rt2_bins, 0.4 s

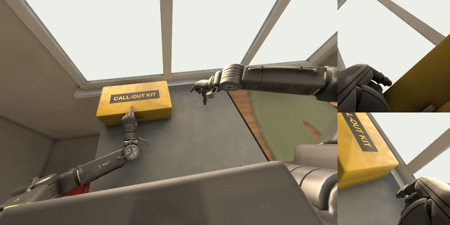R 474 -210 173, 0 0 -100, 90 44 0, 61, tips 12 -11 103, 13 89 104, 5 37 62, -8 34 55, -18 33 50. L 480 128 79, 91 0 -41, -41 0 -91, 60, tips 13 11 103, 13 -88 104, 6 -36 62, -8 -34 55, -18 -33 50. Base. Head -9 56. Camera 123 -11 597, 55 -8 -83, -15 -99 0

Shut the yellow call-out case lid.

0 128 128 128 128 128 128 62 128 128 128 128 128 128 128 128 128 128 128 128 128 128 128 95 139 136 130 132 100 64 128 128 128 128 128 128 128 128 128 128 128 128 128 128 128 128 128 128 128 128
